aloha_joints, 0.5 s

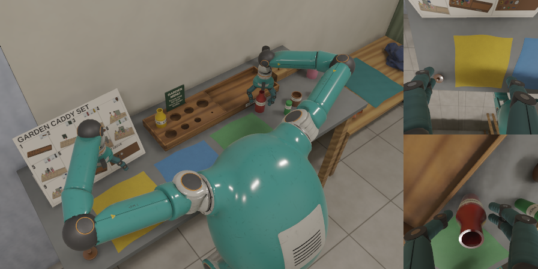R joints 81 102 -63 114 -81 78 -12, 424 -402 881, 0 0 -100, -69 -72 0, 65, tips 0 -42 146, 12 40 147, -12 40 146. L joints 118 118 -76 126 -66 97 -54, 341 393 1024, 1 0 -100, 0 -100 0, 126, tips 0 75 145, 12 -74 147, -12 -74 147. Torso joints 410. Base. Camera -460 566 2074, 54 -39 -74, -59 -81 0
[2.060, 2.055, -1.332, 2.194, -1.155, 1.685, -0.944, 1.00, 0.000, 0.075, 0.145, 0.012, -0.074, 0.147, -0.012, -0.074, 0.147, 1.417, 1.778, -1.108, 1.996, -1.418, 1.366, -0.210, 0.52, 0.000, -0.042, 0.146, 0.012, 0.040, 0.147, -0.012, 0.040, 0.146, 0.410, 0.000, 0.000, 0.000]

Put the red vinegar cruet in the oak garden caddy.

[2.060, 2.055, -1.333, 2.194, -1.155, 1.685, -0.944, 1.00, 0.000, 0.075, 0.145, 0.012, -0.074, 0.147, -0.012, -0.074, 0.147, 1.412, 1.775, -1.111, 1.996, -1.424, 1.358, -0.208, 0.43, 0.000, -0.037, 0.146, 0.012, 0.035, 0.147, -0.012, 0.035, 0.146, 0.410, 0.000, 0.000, 0.000]
